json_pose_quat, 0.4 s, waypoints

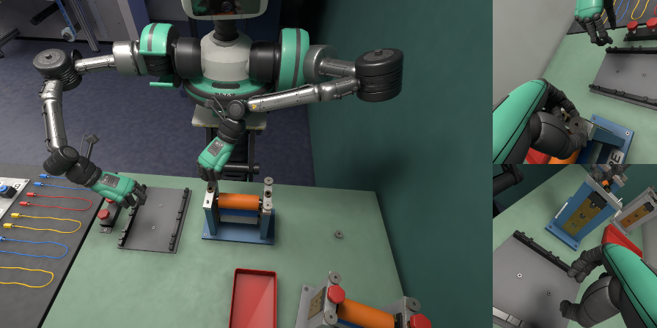R 393 -268 168, 0 -1 -100, 2 100 -1, 34, tips 15 22 124, 24 71 125, 6 71 125, -10 40 66, -21 39 60. L 330 -22 234, 0 -1 -100, -77 64 0, 9, tips 16 -30 124, 15 -66 125, 6 -44 71, -10 -40 63, -21 -39 57. Base. Camera 775 98 849, -62 -3 -78, -6 100 1
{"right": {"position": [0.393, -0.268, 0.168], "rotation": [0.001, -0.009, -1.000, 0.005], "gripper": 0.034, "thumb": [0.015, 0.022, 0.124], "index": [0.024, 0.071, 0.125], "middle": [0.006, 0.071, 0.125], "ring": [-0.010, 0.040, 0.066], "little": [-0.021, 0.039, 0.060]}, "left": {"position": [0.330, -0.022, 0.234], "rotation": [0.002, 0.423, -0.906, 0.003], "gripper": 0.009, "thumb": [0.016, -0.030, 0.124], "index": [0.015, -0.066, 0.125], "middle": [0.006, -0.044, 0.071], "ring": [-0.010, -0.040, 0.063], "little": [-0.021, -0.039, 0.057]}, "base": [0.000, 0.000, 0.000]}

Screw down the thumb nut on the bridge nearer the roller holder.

{"right": {"position": [0.392, -0.267, 0.168], "thumb": [0.015, 0.021, 0.124], "ring": [-0.010, 0.041, 0.066]}, "left": {"position": [0.330, -0.020, 0.234], "rotation": [-0.003, 0.141, -0.990, 0.003], "gripper": 0.000, "thumb": [0.015, -0.043, 0.120], "index": [0.017, -0.051, 0.121], "middle": [0.006, -0.044, 0.066], "ring": [-0.010, -0.040, 0.059], "little": [-0.021, -0.039, 0.054]}}
